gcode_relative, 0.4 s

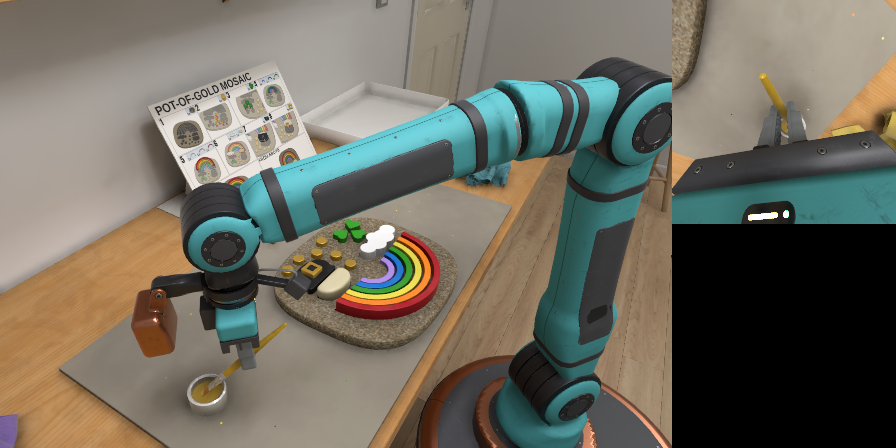R 301 564 97, -4 -6 -100, -87 49 0, 10. Camera -124 783 645, 61 -55 -57, -65 -76 2

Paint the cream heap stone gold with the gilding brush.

G91 G1 X20.7 Y-61.1 Z29.1 A2.5 B-1.2 C7.6 S6.4
